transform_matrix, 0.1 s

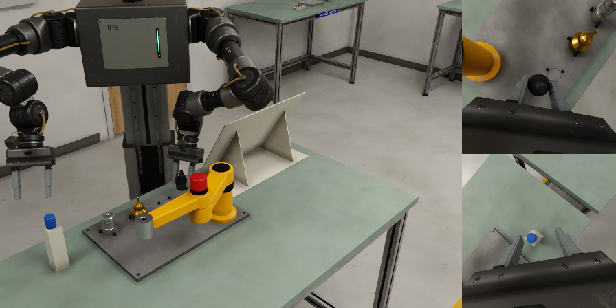R 618 -259 1123, 51 0 -86, 0 -100 0, 65. L 359 129 970, 37 -19 -91, -46 -89 0, 41. Base. Camera 1728 135 1824, -87 10 -48, 12 99 0
right matrix: 0.861 0.003 0.508 0.618 0.003 -1.000 0.002 -0.259 0.508 0.000 -0.861 1.123; gripper: 0.065
left matrix: 0.804 -0.464 0.373 0.359 -0.422 -0.886 -0.192 0.129 0.419 -0.003 -0.908 0.970; gripper: 0.041
base: 0.000 0.000 0.000

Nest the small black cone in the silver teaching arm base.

right matrix: 0.861 0.004 0.508 0.618 0.003 -1.000 0.002 -0.259 0.508 0.000 -0.861 1.123
left matrix: 0.803 -0.464 0.374 0.359 -0.422 -0.886 -0.192 0.125 0.420 -0.003 -0.907 0.968; gripper: 0.030
